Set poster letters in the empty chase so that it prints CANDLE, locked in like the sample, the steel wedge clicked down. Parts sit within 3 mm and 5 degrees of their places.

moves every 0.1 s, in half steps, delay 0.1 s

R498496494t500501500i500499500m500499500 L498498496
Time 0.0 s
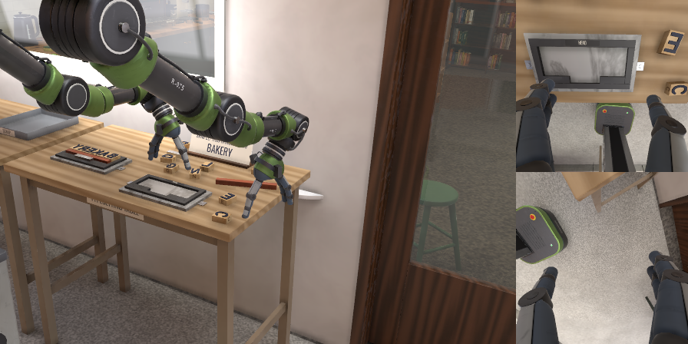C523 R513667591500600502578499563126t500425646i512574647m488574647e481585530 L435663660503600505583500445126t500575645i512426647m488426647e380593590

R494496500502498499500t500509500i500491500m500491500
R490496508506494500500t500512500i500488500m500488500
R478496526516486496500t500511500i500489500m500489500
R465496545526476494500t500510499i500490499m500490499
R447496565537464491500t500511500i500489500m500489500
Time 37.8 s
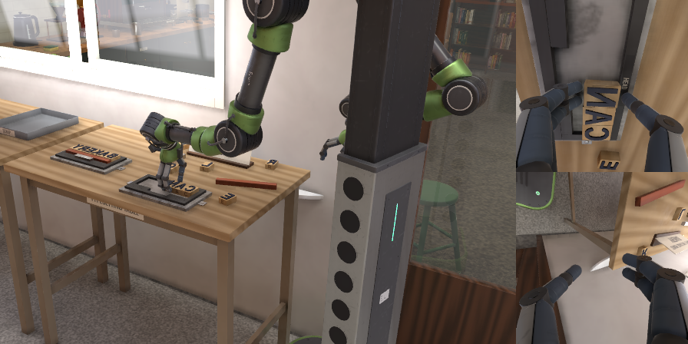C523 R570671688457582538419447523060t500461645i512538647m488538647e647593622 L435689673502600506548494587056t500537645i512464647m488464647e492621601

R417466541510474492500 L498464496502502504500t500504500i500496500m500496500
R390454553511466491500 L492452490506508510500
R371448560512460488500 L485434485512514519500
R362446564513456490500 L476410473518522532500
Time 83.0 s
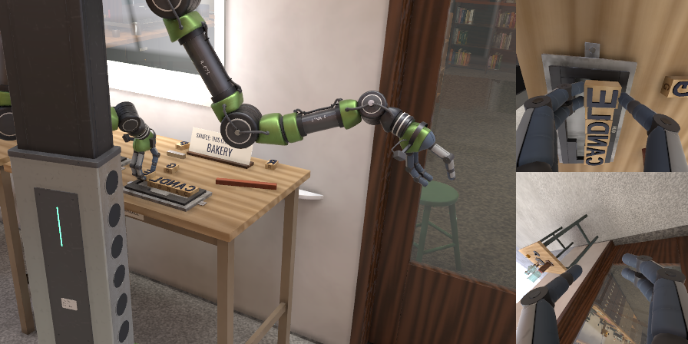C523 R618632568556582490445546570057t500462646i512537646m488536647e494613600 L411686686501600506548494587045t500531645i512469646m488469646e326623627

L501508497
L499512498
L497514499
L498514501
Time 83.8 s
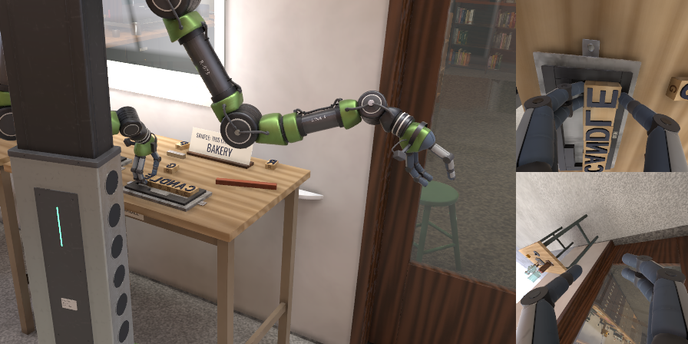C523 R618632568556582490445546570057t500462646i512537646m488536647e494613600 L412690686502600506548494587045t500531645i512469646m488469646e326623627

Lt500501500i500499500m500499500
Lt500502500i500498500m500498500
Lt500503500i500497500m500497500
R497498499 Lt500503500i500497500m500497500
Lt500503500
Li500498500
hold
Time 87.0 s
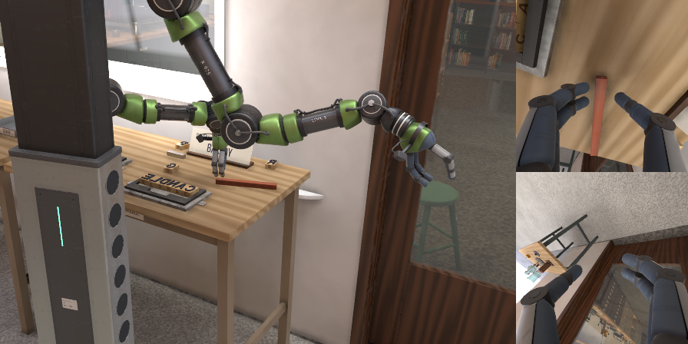C523 R618632568556582490445546570057t500462646i512537646m488536647e493613600 L474685695500600502515498599036t500527645i512474646m488474646e390611651

hold
L499498498
hold
hold
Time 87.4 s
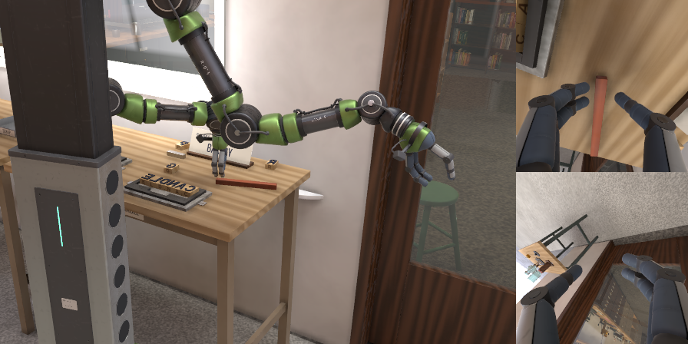C523 R618632568556582490445546570057t500462646i512537646m488536647e494613600 L474685695500600502516498599036t500527645i512474646m488474646e390610651

L497496497
hold
hold
hold
L497512497
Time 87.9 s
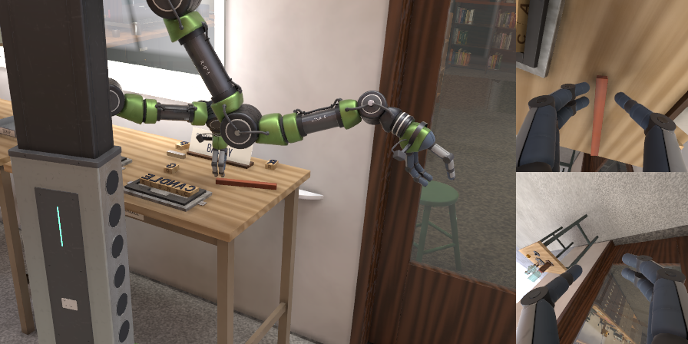C523 R618632568556582490445546570057t500462646i512537646m488536647e494613600 L474685695500600502516498599036t500527645i512474646m488474646e390610651

L495524498i500499500
L495534498t500494498i500504499m500504499
L495534498t500498500i500503500m500502500
L497530497t500497501i500504501m500504501
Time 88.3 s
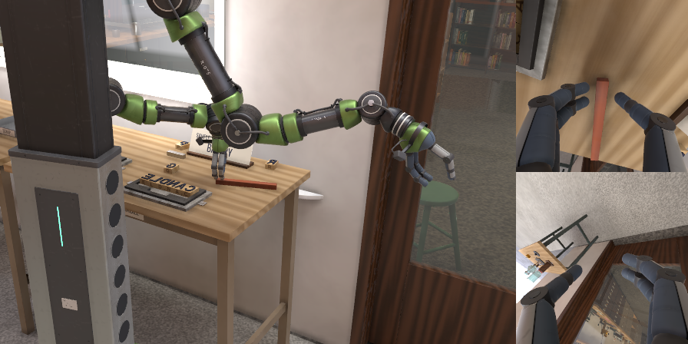C523 R618632568556582490445546570057t500462646i512537646m488536647e494613600 L474688695500600502516498599034t500526645i512474646m488475646e391610651

L497522497t500498501i500503501m500503501
L497514499t500497500i500504500m500504500
Lt500495500i500505500m500505500
Li500505500m500505500
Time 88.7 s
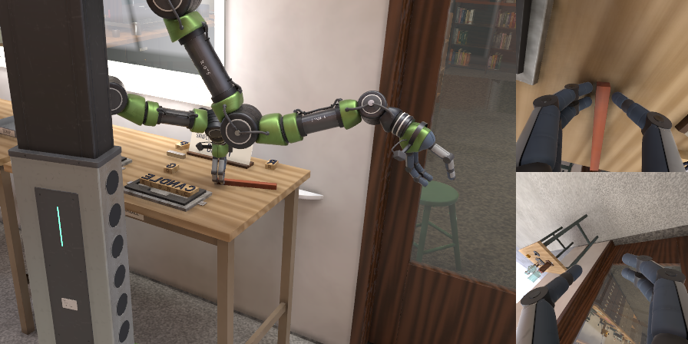C523 R618632568556582490445546570057t500462646i512537646m488536647e494613600 L474693695500600502516498599027t500522645i512479647m488479647e392609652

Lt500496500i500505500m500505500
Lt500496500i500505500m500505500
Lt500501500i500505500m500505500
Lt500495498i500504498m500504498
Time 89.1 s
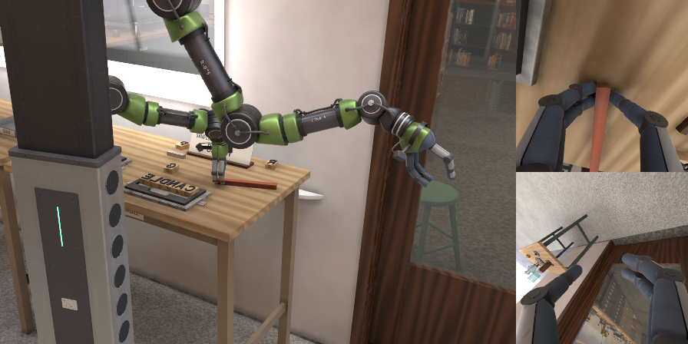C523 R618632568556582490445546570057t500462646i512537646m488536647e494613600 L473693695500600502516498599018t500518646i512484647m488484647e393609652

Lt500484493i500511495m500511495
L495492498t500475488i500517492m500517492
L490482498500502500500t500475488i500518492m500518492
L474470494500504500500i500519492m500519492
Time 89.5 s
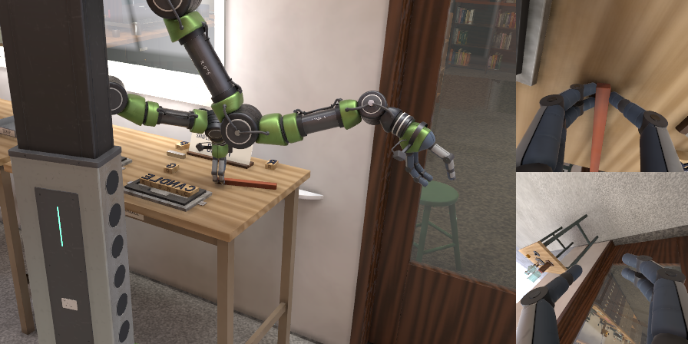C523 R618632568556582490445546570057t500462646i512537646m488536647e494613600 L473693695500600502516498599014t500516644i512485646m488485646e392609652

L445460488499508498500
L408452482499512498500
L375452476497516499500
L351456471497518499500
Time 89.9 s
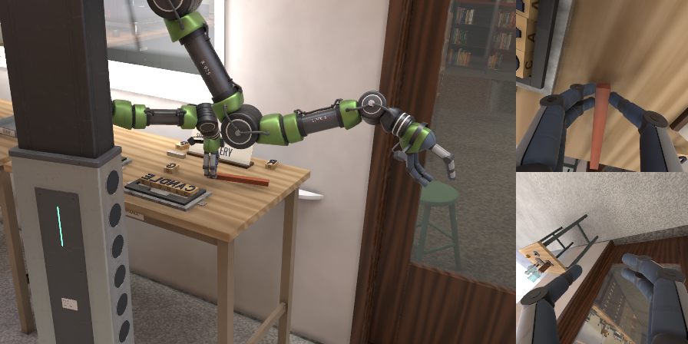C523 R618632568556582490445546570057t500462646i512537646m488536647e494613600 L464686693501600501520499598014t500516644i512485646m488485646e382615649

L340464469496520500500
L333472468496522500500
L333478468496524500500
L333484468496522500500
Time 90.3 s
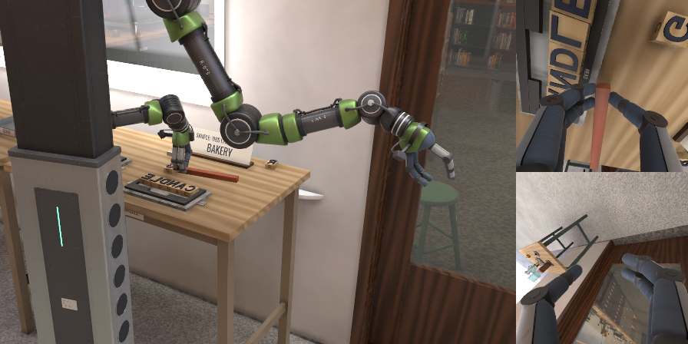C523 R618632568556582490445546570057t500462646i512537646m488536647e494613600 L438681688501600499531501595014t500516644i512485646m488485646e355624641

L333490468496522500500
L342496471496520500500
L360502472497518499500
L391508478497514499500
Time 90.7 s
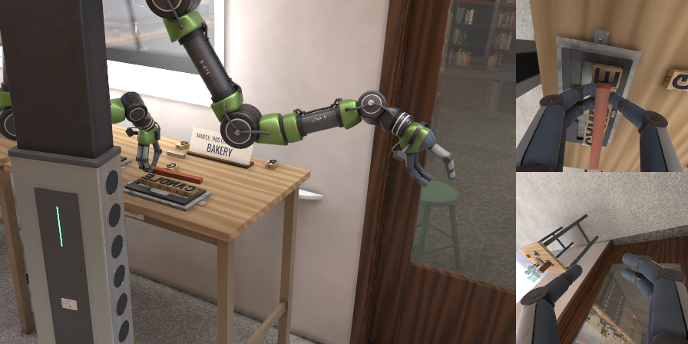C523 R618632568556582490445546570057t500462646i512537646m488536647e494613600 L412679683501600496543503590014t500516644i512485646m488485646e330623629

L426514483498510501500
L458514492
L479510496
hold
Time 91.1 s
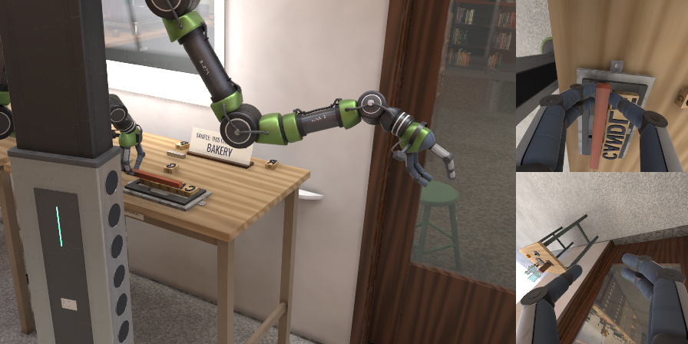C523 R618632567556582490445546570057t500462646i512537646m488536647e494613600 L400681681501600495548503588014t500516644i512485646m488485646e319620620

hold
Lt500478490m500520491
hold
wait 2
L498500501
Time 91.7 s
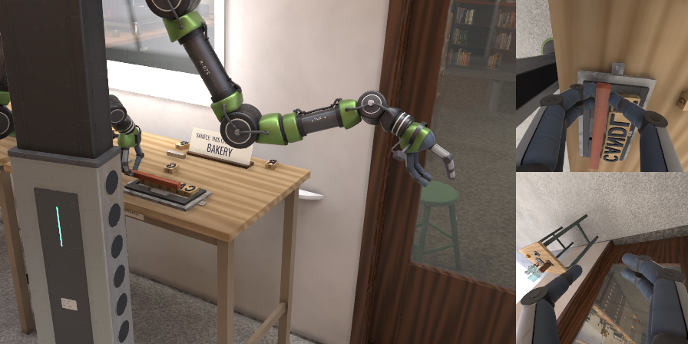C523 R618632567556582490445546570057t500462646i512537646m488536647e494613600 L399682681501600495548504588014t500516644i512485646m488485646e318620620

L499502503
hold
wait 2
L499508498
L500518500
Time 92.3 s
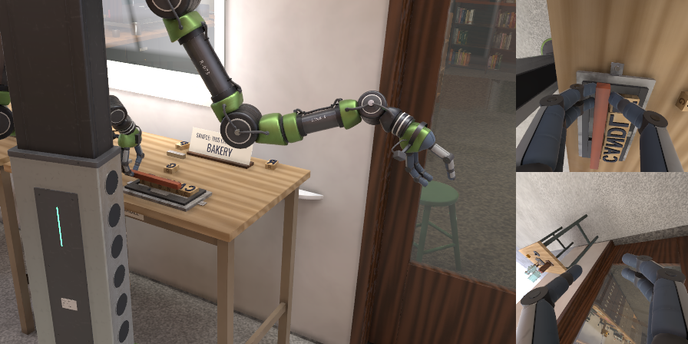C523 R618632567556582490445546570057t500462646i512537646m488536647e494613600 L399682681501600495548504588014t500516644i512485646m488485646e319620620

L500524500501500502500
L501524502
L502518506
L503510507
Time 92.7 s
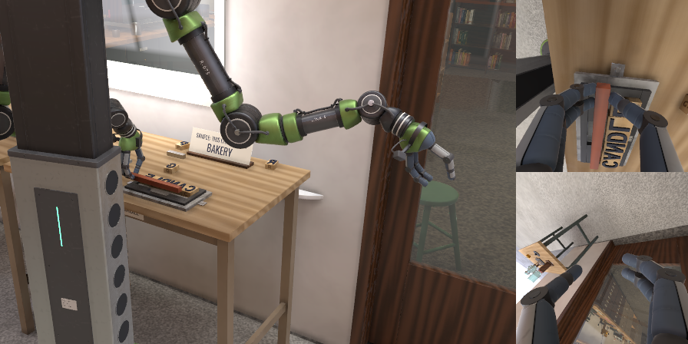C523 R618632567556582490445546570057t500462646i512537646m488536647e494613600 L399685681500600496548504588014t500516644i512485646m488485646e319620620

L502504510
L501502508
L502502506503498501500
L501506502503500503500
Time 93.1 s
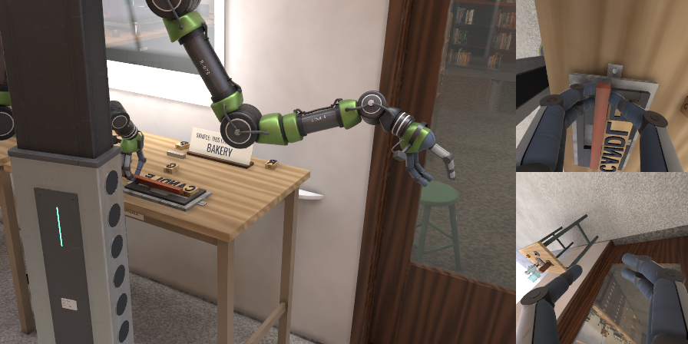C523 R618632567556582490445546570057t500462646i512537646m488536647e494613600 L400687682500600496548504588014t500516644i512485646m488485646e321621621

L500508500503500503500
L500508500502500504500t500483493i500515494m500516493
Lt500494498i500505498m500506498
L500502500501500502500t500501500i500499500m500499500
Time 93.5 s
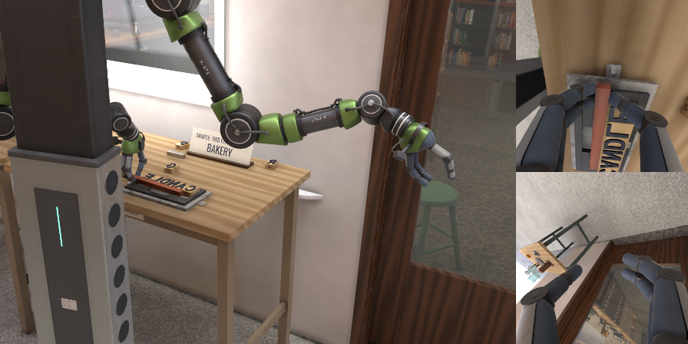C523 R618632567556582490445546570057t500462646i512537646m488536647e494613600 L400688683498600497548503588014t500516644i512485646m488485646e321621622

Lt500502500i500498500m500498500
Lt500503500i500497500m500497500
Lt500504500i500497500m500497500
Lt500505501i500495500m500495500
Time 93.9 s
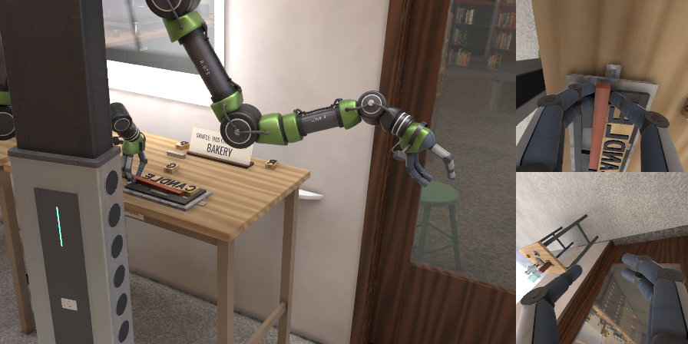C523 R618632567556582490445546570057t500462646i512537646m488536647e494613600 L401688683497600498548504588020t500519644i512482647m488482647e322621623

hold
hold
hold
hold
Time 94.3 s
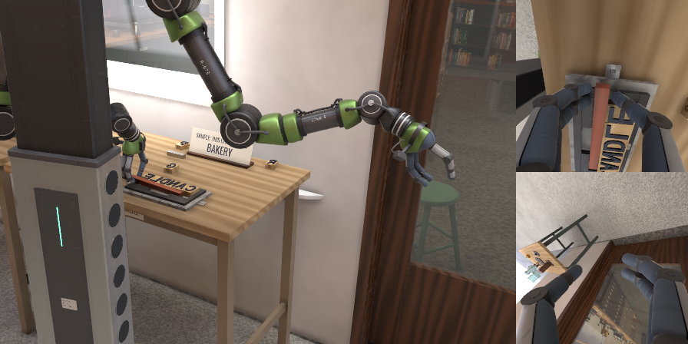C523 R618632567556582490445546570057t500462646i512537646m488536647e494613600 L401688683497600498548504588029t500523645i512477647m488477647e322621623

hold
L485498506
L475496513t500501500
L464496517
L459496515
L461498501
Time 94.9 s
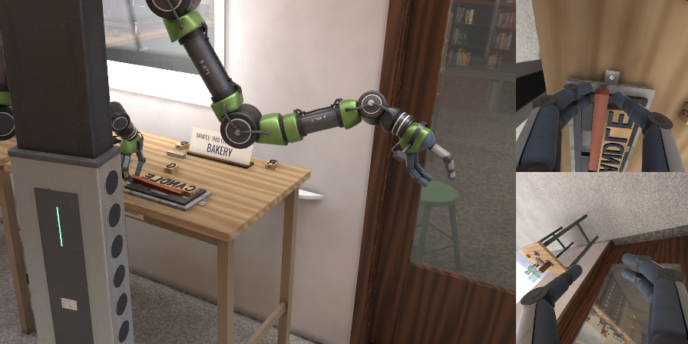C523 R618632568556582490445546570057t500462646i512537646m488536647e494613600 L398688684497600497548504588030t500524645i512477647m488477647e321621621

L466500486
L476502473
L486502471
L502502473
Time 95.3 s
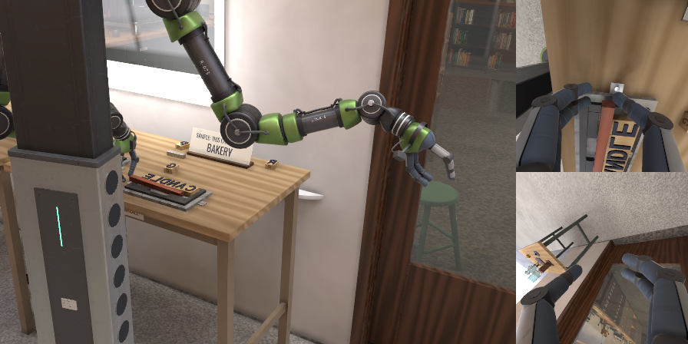C523 R618632567556582490445546570057t500462646i512537646m488536647e494613600 L392688683497600497548504588030t500524645i512477647m488477647e318619617

L517500478
L528500480
L533500480
L530498483
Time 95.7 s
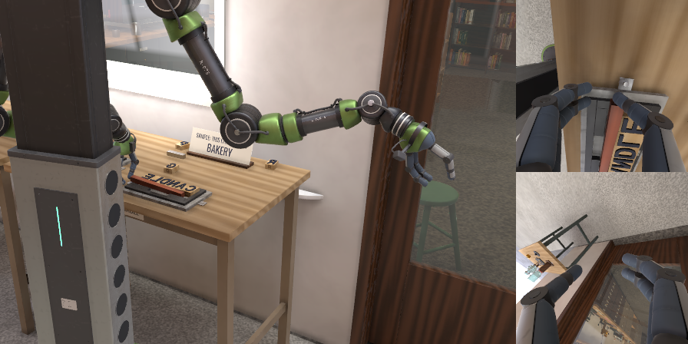C523 R618632567556582490445546570057t500462646i512537646m488536647e494613600 L394688679497600498548503588030t500524645i512477647m488477647e316619618

L524498486
L513498490
hold
hold
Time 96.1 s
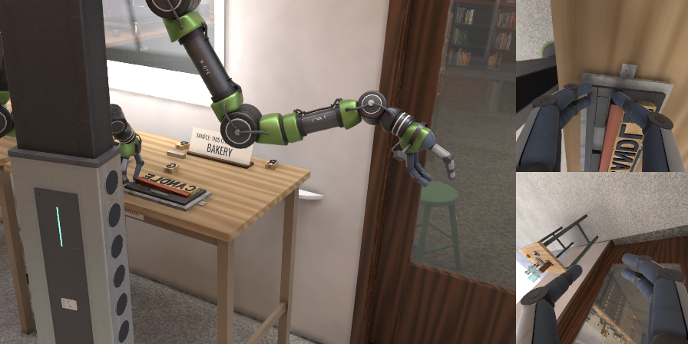C523 R618632567556582490445546570057t500462646i512537646m488536647e494613600 L399688677497600498548504588030t500524645i512477647m488477647e317620622

hold
L499488498
L498478501
L499472503503496497500
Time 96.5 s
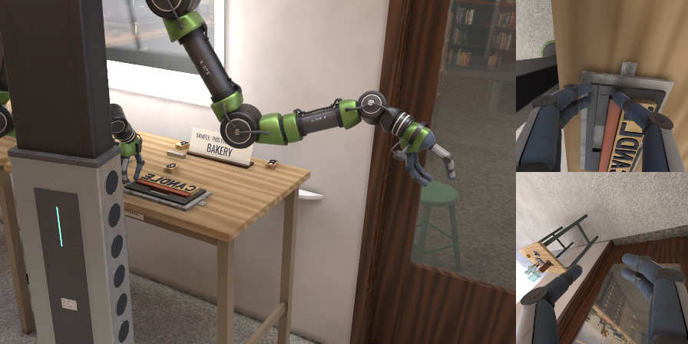C523 R618632567556582490445546570057t500462646i512537646m488536647e494613600 L399687677497600498548504588030t500524645i512477647m488477647e317620622

L499474507504488494500t500504500i500495500m500495500
L502476514510472487500t500513500i500487500m500487500
L506476524516454480500t500520500i500479500m500480500
L509478537520432470500t500525500i500475500m500475500
